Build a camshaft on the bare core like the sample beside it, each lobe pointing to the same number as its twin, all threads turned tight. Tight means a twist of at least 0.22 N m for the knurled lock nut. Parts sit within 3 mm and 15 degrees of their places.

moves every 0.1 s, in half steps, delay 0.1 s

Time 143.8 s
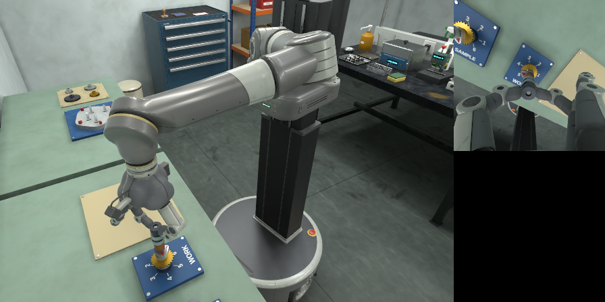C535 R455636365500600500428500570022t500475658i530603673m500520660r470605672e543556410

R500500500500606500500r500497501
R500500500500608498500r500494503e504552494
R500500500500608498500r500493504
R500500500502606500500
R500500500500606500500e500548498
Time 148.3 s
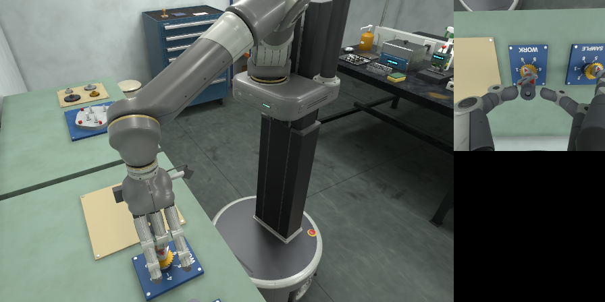C535 R455637364500600500559500419039t500468657i530625657m500530661r470624657e523525422

R502500502500400500500
R500498500500404500500m500499499e472480517
R500498502500424500500t500503499i500499501m500496498r500499501
R500500500500448500500t500503501i500501500m500497500r500501500
R500500500500472500500t500503500i500498501m500496499r500499501
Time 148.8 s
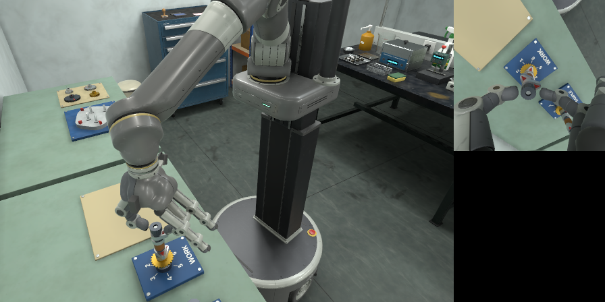C535 R456637365500600500599500485035t500469657i530625657m500527659r470624657e516520426

Rt500505499i500494505m500492498r500493506
Rt500500499i500499500m500499500r500499500
Rt500500501i500503497m500502501r500502498
Rt500502501i500508493m500498502
Rt500504501m500496501
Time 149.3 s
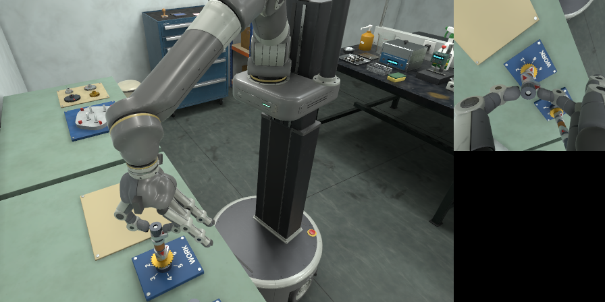C535 R456637365500600500599500489030t500472658i530618662m500525660r470624657e516519427

Rt500505500
Rt500500499m500495500
Rt500501499i500502498m500497499r500499501
Rt500504498i500499501m500493496r500496504
Rt500508497i500495504m500489494r500493506
Ri500492506r500492506
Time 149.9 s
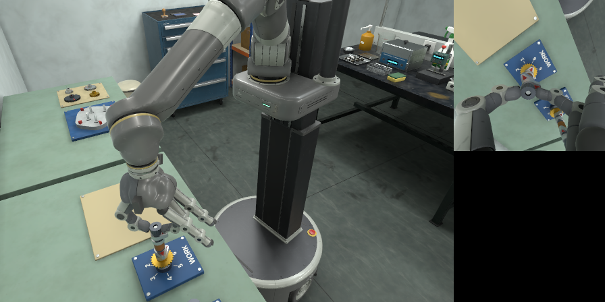C535 R456637365500600500599500489023t500474658i530620661m500520660r470621660e516519427

R500500500500504500500t500508497i500491507m500489495r500492506
R500498500500516500500i500492506r500492506
R500498500500534500500i500492505r500492505e514508492
R500500500500566500500i500495503r500492505
R500500500500594500500i500496503r500492505e532520481
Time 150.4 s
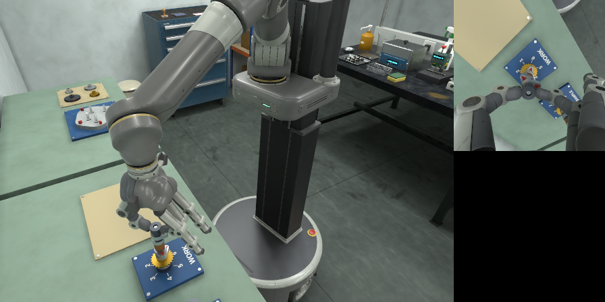C535 R455637365500600500592500461022t500475658i530607670m500520660r470608669e519521425

R500500500500606500500i500494503r500492505
R500500500500608500500i500496503r500492505
R500500500500608500500i500501499r500492504e534530481
R500500500500606500500
R500500500500606500500e532534481
